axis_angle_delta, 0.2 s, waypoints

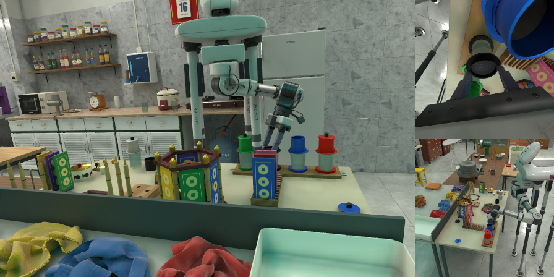R 515 151 111, 13 -38 -91, 95 32 0, 58. Base. Camera 1581 -62 416, -97 -3 -24, -1 100 -8

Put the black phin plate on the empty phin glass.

position: 0.0 0.0 -0.1; rotation: -0.06 1.00 0.05 0.1; gripper: 6.8
base: 0.0 0.0 0.0
